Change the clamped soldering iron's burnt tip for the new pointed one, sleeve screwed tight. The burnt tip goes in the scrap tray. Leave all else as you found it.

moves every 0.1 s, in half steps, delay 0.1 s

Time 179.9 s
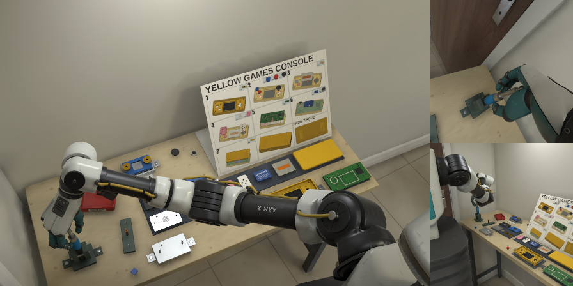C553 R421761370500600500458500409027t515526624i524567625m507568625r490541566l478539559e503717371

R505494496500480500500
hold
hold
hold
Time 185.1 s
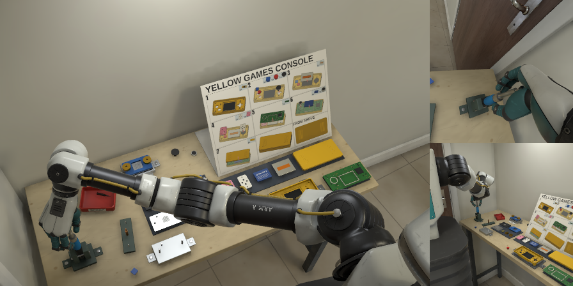C553 R421761369500600500470500404026t515526624i524567625m506567625r490540566l479539559e501714369

hold
Rt500505500i500496500m500496500
hold
Rt500505500i500496500m500496500
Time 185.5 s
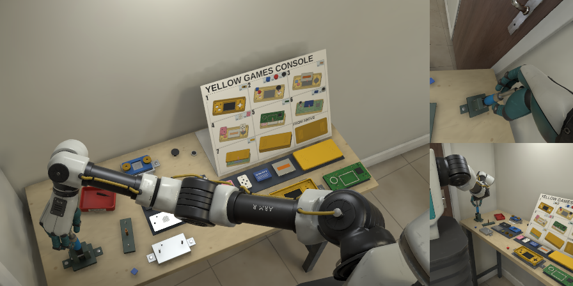C553 R421761370500600500470500405020t515529624i524564625m506564625r490540566l479539559e501714369

Rt500505500i500496500m500496500
Rt500505500i500496500m500496500
Rt500505500i500496500m500496500
Rt500499500i500496500m500496500
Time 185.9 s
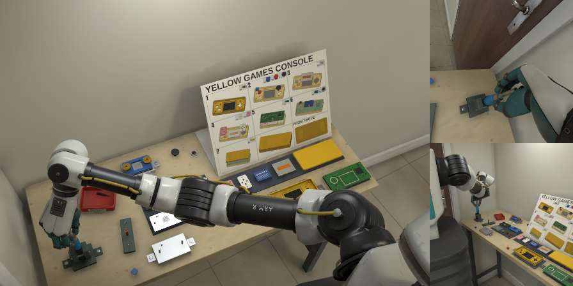C553 R421761370500600500470500405012t515533625i524560626m506560625r490540566l479539559e501714369

Rt500502499i500499500m500499500
Rt501509498i499498499m500498499r500500499l500500499
Rt502516495i499495498m499496497r500500497l500500497
R503496500500504500500t502518494i498493497m499494497l501500497
R502496499500524500500t502516494r500500497
R503496497500548500500i498492497m500493497r500500497l501501497
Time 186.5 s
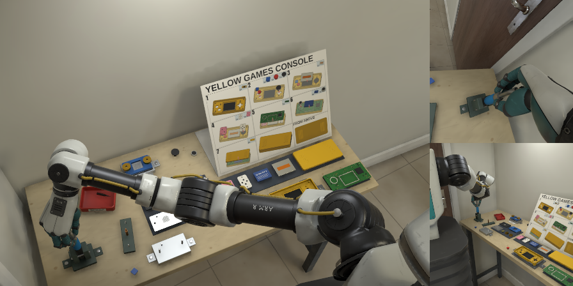C553 R421761370500600500468500405009t515536624i524560625m506559625r491540563l479539557e502716370

R505496496501564502500t501515495
R503496497500574500500r500500497l500500498
R503496497500586500500r499500497l500500498
R502496496500596500500
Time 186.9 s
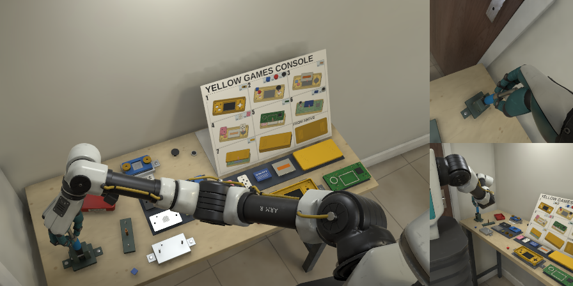C553 R422761370501600500429501429009t515536624i524560625m506559625r491540560l479540554e515729376

R502496496501602502500r500501498l500501498
R502496496500606503500
R502498496498610501500
R500498497500612500500r499501499l500501499
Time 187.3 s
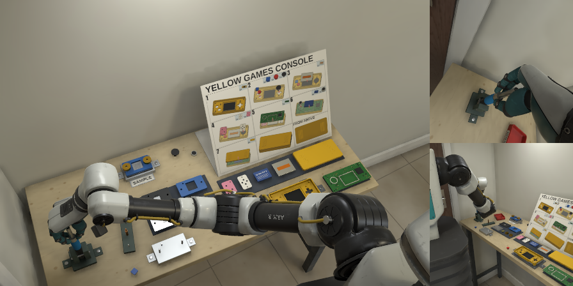C553 R422761369500600500400500493009t515536624i524559625m506559625r490541558l479540552e522739368

R500498497502614499500
R500498497502614499500
R500498497502612499500t501516495m500494498r500501499
R500496497502600499500
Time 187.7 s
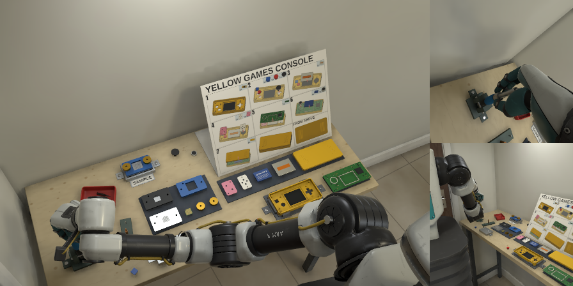C553 R422761369499600499425500566009t515535624i523559625m506558624r490542557l478541551e515739349

R502496499502560499500
R502496499502524499500
hold
hold
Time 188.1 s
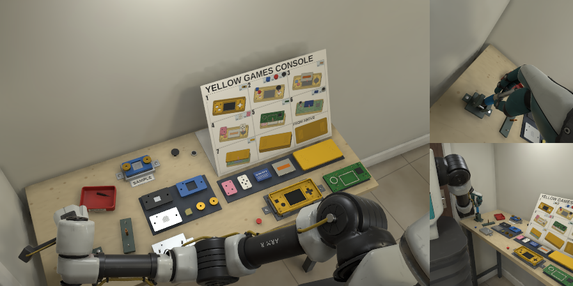C553 R421761369499600500453499588009t514535624i523559625m506559625r490542556l478541551e511736344

R503498500500496497500t502511497i499496499m500496498
R503498500499486498500t500502500i500499500m500499500
R503498500499452498500t500498500i500501500m500502500
R503498500500414500500t500497500i500503500m500504500
